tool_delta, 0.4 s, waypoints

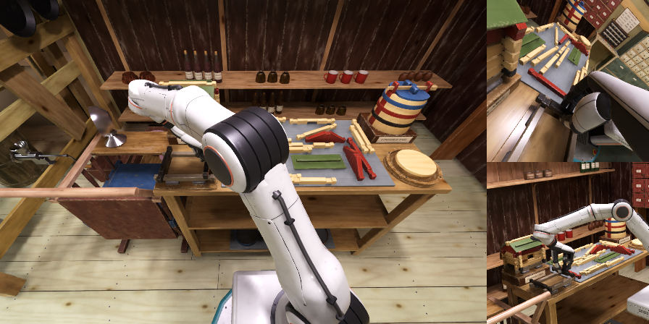R -133 553 524, 0 100 -1, 100 0 -1, 13, tips 21 49 176, 33 82 178, 10 83 178, -14 60 79, -31 59 72. Base. Camera 634, 0 74 67, 100 0 0

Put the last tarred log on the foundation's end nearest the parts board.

R498503512500500499488t502518495i498490496m499492496r500500500l501500500 B500500500
